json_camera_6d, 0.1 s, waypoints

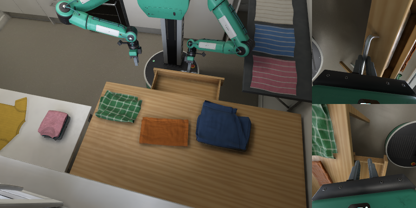R -129 -280 1338, 8 65 76, 9 -76 64, 22. L 248 -243 1516, -11 94 33, -23 30 -93, 12. Base. Camera 1984, -9 -43 -90
{"right": {"position": [-0.129, -0.280, 1.338], "rotation": [-0.993, -0.012, 0.120, 0.086, -0.763, 0.640], "gripper": 0.022}, "left": {"position": [0.248, -0.243, 1.516], "rotation": [0.967, 0.176, -0.183, -0.229, 0.300, -0.926], "gripper": 0.012}, "base": [0.000, 0.000, 0.000]}

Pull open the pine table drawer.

{"right": {"position": [-0.129, -0.281, 1.338], "rotation": [-0.992, -0.010, 0.123, 0.088, -0.761, 0.643], "gripper": 0.022}, "left": {"position": [0.252, -0.256, 1.523], "rotation": [0.967, 0.169, -0.191, -0.236, 0.315, -0.919], "gripper": 0.000}, "base": [0.000, 0.000, 0.000]}
